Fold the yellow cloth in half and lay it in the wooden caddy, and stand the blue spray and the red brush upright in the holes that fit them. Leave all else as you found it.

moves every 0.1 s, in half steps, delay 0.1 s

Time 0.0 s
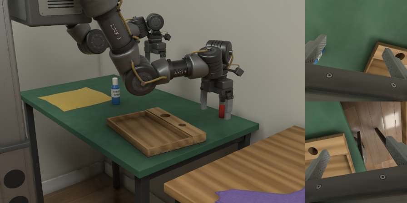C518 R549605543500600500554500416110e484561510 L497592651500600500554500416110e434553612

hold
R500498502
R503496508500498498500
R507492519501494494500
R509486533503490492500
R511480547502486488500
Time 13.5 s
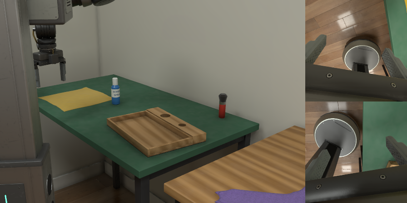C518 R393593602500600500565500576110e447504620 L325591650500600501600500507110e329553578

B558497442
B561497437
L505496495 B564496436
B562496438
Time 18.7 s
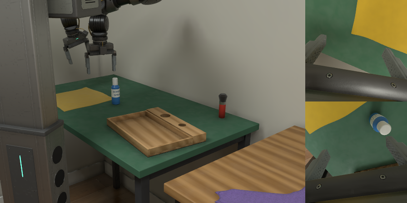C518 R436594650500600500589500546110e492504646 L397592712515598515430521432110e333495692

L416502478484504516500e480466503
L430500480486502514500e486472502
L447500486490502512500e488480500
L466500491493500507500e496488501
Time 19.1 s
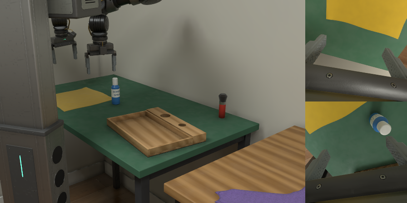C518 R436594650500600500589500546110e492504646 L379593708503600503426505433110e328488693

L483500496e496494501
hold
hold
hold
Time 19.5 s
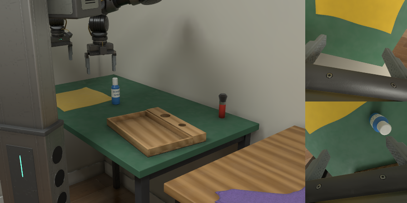C518 R436594650500600500589500546110e492504646 L374593707500600500426500433110e327486693

hold
R492512501500496500469e486494504 L500512498500500500467
R481528507500490500460e471496508 L500530498500502500460
R464552513500480500460e451512509 L500558498500502500460
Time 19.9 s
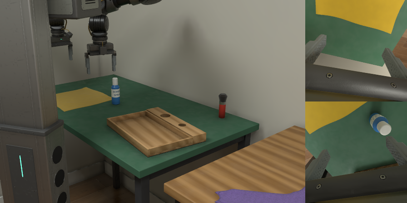C518 R435594651500600500589500546110e491504646 L374594707500600500426500433110e328487693

R452572519500474500460e438536503 L500580500500500500460
R446586520500472500462e429548498 L498592500500500500460
R450588519502476500500 L500592500500500500472
R458588514502482500500 L500588498
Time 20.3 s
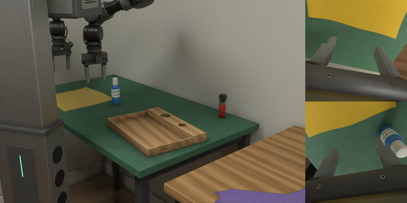C518 R427607654500600499581500559063e480509647 L374607707500600500426500433067e331496692

R467580511502488500500 L502578498
R479564507 L500558500e512554484
R487542506 L500538500e506542487
R494520503 L500518500e499522492
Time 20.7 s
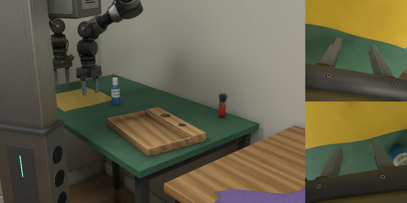C518 R420623656500600500575500567054e469519644 L374623706500600500425500433054e336508689

R496508501
hold
R500498498500498500500
hold
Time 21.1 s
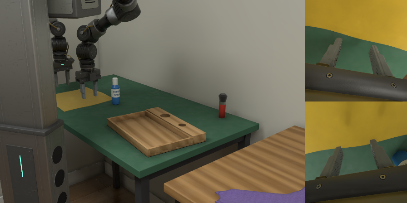C518 R419626657500600500575500566054e467521643 L374625706500600500425500433054e336511688

L500500500
R498506502 L504506497
R497514508 L509514495
R494526513500502502500 L517526489
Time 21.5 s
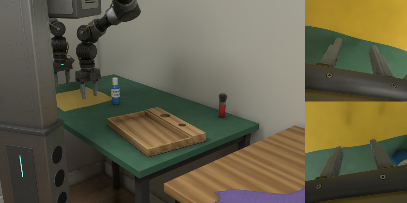C518 R419626657500600500574500567054e467521643 L375626706500600500425500433054e336511688

R491536520e477530483 L520536487
R490540518e475536479 L520540487
R494532511 L513534490
R496522503 L505522495
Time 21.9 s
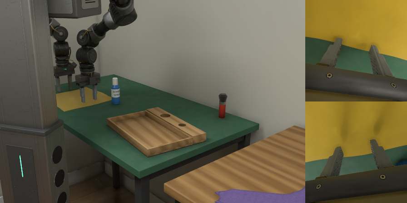C518 R418632660500600500575500566054e463526640 L378632704500600500425500433054e341516686

R498514500 L502512498
R500508500 L502506500
hold
hold
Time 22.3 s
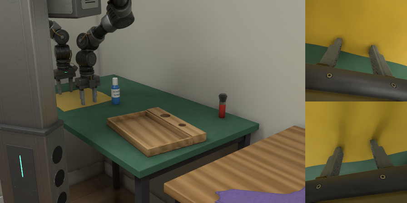C518 R417635660500600500575500567054e461528639 L379635703500600500426500433054e342519685

R500506500500500500490 L502506500500502500490
R502506498500500500490 L502506500500502500490
R502506498500500500490 L504506497500500500490
R504506499500500500490 L502506498498500500490
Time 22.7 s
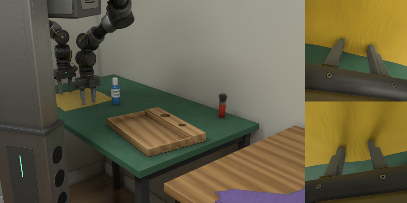C518 R417635660500600500575500567045e461528639 L379635703500600501425500434045e343519685

R506506497500500500490 L503506495498500500490
R506506497500500500490 L503506495498500500490
R506506497500500500490 L501506496500500500490
R506506497500500500490 L501506494498500500490
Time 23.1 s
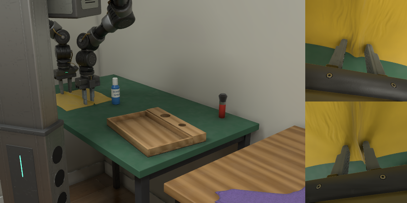C518 R417635660499600500574500567027e462528639 L379635703499600500425500433030e343519685

R506506497500502500490 L501506494498500500490
R506506497500502500491 L501506494498500500490
R508506497498500498491 L501506496498500500490
R503506493 L501506494498500500492
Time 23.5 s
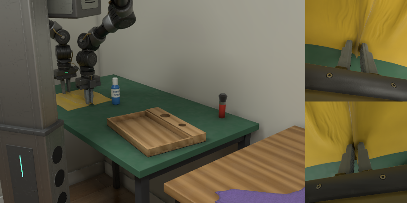C518 R418635660499600501575500566009e463528639 L380635703499600501425500433011e343519685

R503506493 L501506494498500500495
R505506493500500500500 L501506494
hold
hold
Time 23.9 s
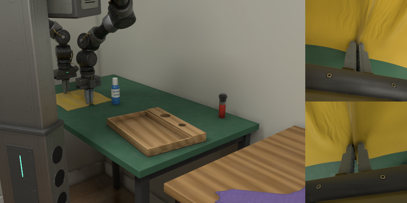C518 R418635660499600501575500567008e463528639 L380635703499600500425500433003e343519685

hold
R500500500500500500500 B500500500
hold
R500500500500500500495
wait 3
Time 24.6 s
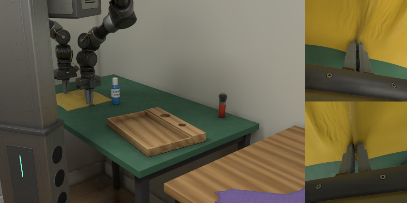C518 R418634660499600501575500567007e463528639 L380635703499600500425499433003e343519685

hold
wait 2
R500500500500500500510
R500500500500500500506
R500500502500500500495
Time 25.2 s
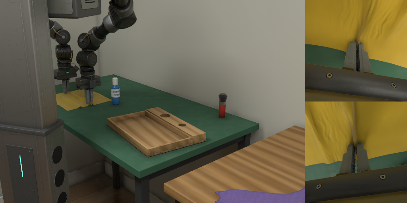C518 R418634660499600501575500567012e463528639 L380635703499600500426499433003e343519685

hold
hold
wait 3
R501492496498500500500 L501494496500502498500
R503480493 L501478494
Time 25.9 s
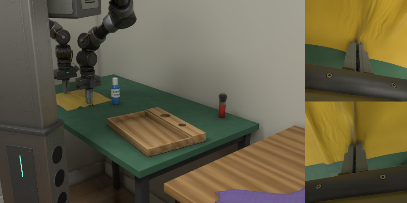C518 R418634660499600501575500567002e463528639 L380635703499600500425499433003e343519685

R503452495498502498500 L500448498
R501430496 L500424500
R500412500 L500408500
R500406498498500500500e522442529 L502404498498500498500
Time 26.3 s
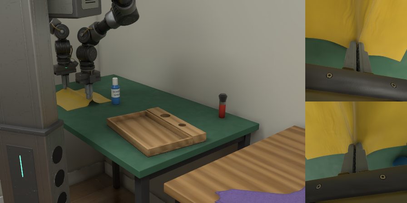C518 R418626659500600500575500566002e467523642 L380626702500600500425500434003e339513687

R502400500 L500400498
R500398500 L500398500e476430518
R500400500e512428527 L500398500e478426513
R500408500e506422525 L500406498e483434511
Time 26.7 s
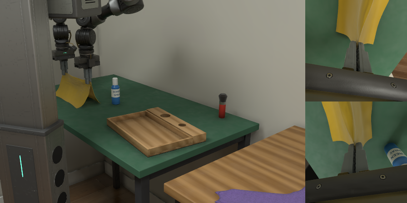C518 R418607659500600500575500566002e472512647 L380607702501600500425500434003e332500691

R502426500e503434520 L500426498
R500450498e500452512 L500450500
R500478498e497472507 L500478500
R500492500
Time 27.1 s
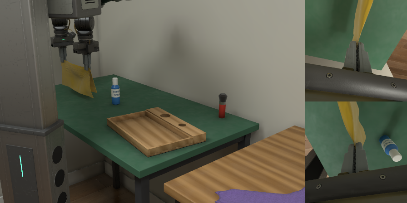C518 R418592659500600500575500566002e473499651 L380592702501600500425500434003e329489693

hold
hold
hold
hold
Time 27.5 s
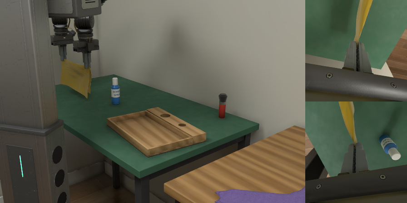C518 R418591659500600499575501566002e473497651 L380591702501600499425500434003e329489693

hold
B499500497
B493500486
B485500468
